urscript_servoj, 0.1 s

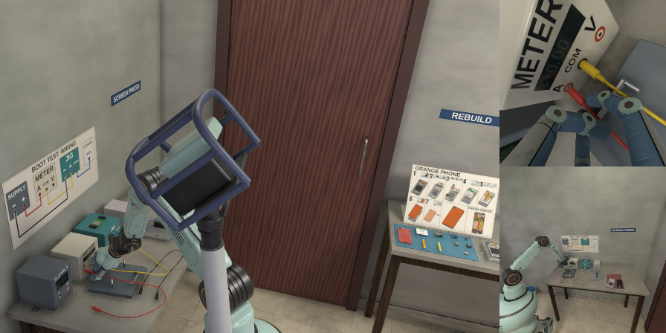R joints 31 43 105 118 25 38, 556 -257 846, 65 -1 -76, -76 0 -65, 22, tips 0 25 111, 11 8 144, -17 9 144. Torso joints 278. Base. Camera -250 989 2006, 17 -88 -43, -97 -22 8
servoj([0.5375, 0.7557, 1.8357, 2.0610, 0.4359, 0.6577])
rq_move(215)
set_thumb([0.000, 0.025, 0.111])
set_index([0.011, 0.008, 0.144])
set_middle([-0.017, 0.009, 0.144])
set_torso([0.278])
set_base([0.000, 0.000, 0.0000])

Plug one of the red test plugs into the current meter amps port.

servoj([0.5370, 0.7611, 1.8336, 2.0599, 0.4431, 0.6626])
rq_move(229)
set_thumb([0.000, 0.025, 0.112])
set_index([0.005, 0.003, 0.144])
set_middle([-0.011, 0.006, 0.145])
set_base([0.000, 0.000, 0.0001])
